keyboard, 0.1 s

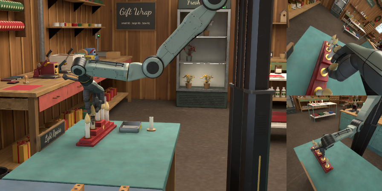R -256 409 1970, 0 100 0, 47 0 88, 30, tips 20 31 149, 31 81 150, 8 80 149, -14 48 79. Camera 567, 0 17 99, 100 0 0

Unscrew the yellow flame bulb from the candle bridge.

> x7 thumb 0 3 0 index 0 -3 0 middle 0 -3 1
